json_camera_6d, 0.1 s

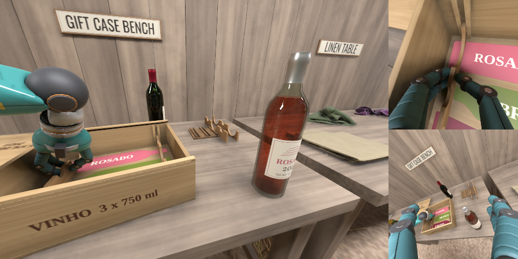R 254 -293 56, -44 12 89, 87 31 39, 126, tips 0 -75 146, 12 74 147, -12 74 147. L -333 98 340, -48 69 54, 80 9 60, 4, tips 0 11 146, 12 -10 147, -12 -11 147. Base. Head -14 21. Camera 256, 0 -94 -35
{"right": {"position": [0.254, -0.293, 0.056], "rotation": [0.225, -0.944, 0.241, 0.870, 0.306, 0.388], "gripper": 0.126, "thumb": [0.000, -0.075, 0.146], "index": [0.012, 0.074, 0.147], "middle": [-0.012, 0.074, 0.147]}, "left": {"position": [-0.333, 0.098, 0.340], "rotation": [-0.364, -0.716, 0.596, 0.798, 0.091, 0.596], "gripper": 0.004, "thumb": [0.000, 0.011, 0.146], "index": [0.012, -0.010, 0.147], "middle": [-0.012, -0.011, 0.147]}, "base": [0.000, 0.000, 0.000], "head": [-0.237, 0.358]}

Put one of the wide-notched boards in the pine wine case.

{"right": {"position": [0.254, -0.290, 0.059], "rotation": [0.270, -0.923, 0.275, 0.858, 0.360, 0.365], "gripper": 0.121, "thumb": [0.000, -0.067, 0.146], "index": [0.012, 0.067, 0.147], "middle": [-0.012, 0.067, 0.147]}, "left": {"position": [-0.333, 0.099, 0.340], "rotation": [-0.364, -0.715, 0.596, 0.797, 0.092, 0.597], "gripper": 0.000, "thumb": [0.000, 0.007, 0.145], "index": [0.012, -0.005, 0.145], "middle": [-0.012, -0.008, 0.145]}, "base": [0.000, 0.000, 0.000], "head": [-0.236, 0.358]}
